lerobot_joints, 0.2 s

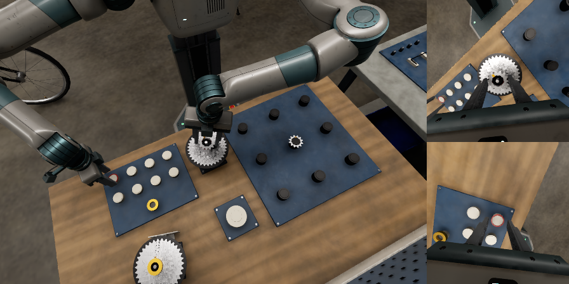R joints 71 82 -96 113 -103 68 110, 438 -512 44, 0 0 -100, -97 -25 0, 53. L joints 89 4 -99 101 -90 75 -109, 477 -130 144, -6 -11 -99, 42 90 -12, 58. Torso joints 812. Base. Camera 797 -178 799, -42 9 -90, 33 94 -6
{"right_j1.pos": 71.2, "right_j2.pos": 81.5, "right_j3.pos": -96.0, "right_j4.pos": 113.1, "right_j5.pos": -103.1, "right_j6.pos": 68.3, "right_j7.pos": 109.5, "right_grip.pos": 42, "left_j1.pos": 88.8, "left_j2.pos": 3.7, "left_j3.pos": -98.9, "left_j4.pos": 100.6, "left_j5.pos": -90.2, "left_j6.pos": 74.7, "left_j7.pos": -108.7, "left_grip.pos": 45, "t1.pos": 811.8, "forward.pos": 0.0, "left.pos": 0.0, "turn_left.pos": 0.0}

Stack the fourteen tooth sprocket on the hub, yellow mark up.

{"right_j1.pos": 71.9, "right_j2.pos": 80.8, "right_j3.pos": -98.6, "right_j4.pos": 112.5, "right_j5.pos": -104.1, "right_j6.pos": 66.7, "right_j7.pos": 110.2, "right_grip.pos": 42, "left_j1.pos": 88.2, "left_j2.pos": 3.7, "left_j3.pos": -99.2, "left_j4.pos": 100.3, "left_j5.pos": -90.2, "left_j6.pos": 74.5, "left_j7.pos": -109.3, "left_grip.pos": 37, "t1.pos": 811.9, "forward.pos": 0.0, "left.pos": -0.1, "turn_left.pos": 0.0}
